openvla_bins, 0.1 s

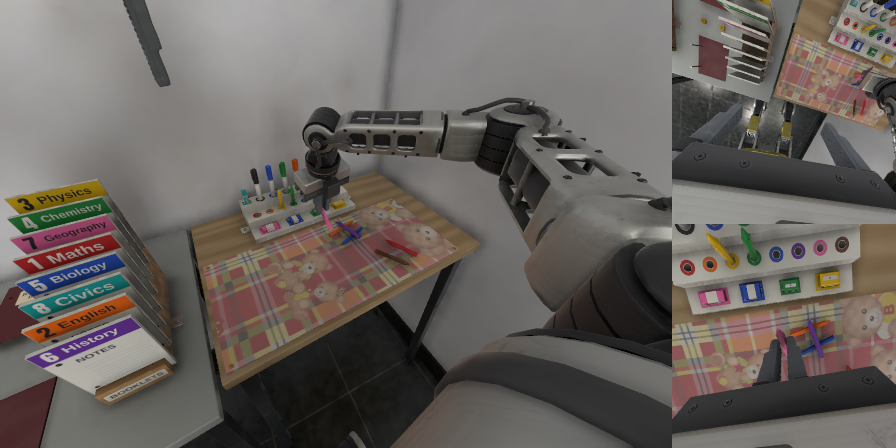R -34 -42 604, -6 59 81, 82 -43 37, 10. L -219 -124 210, 0 77 64, 81 -37 45, 110. Base. Head -36 40. Camera 460, 0 -77 -64

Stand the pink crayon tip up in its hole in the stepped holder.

129 115 138 145 121 140 16 128 128 128 128 128 128 255 128 128 128 128 128
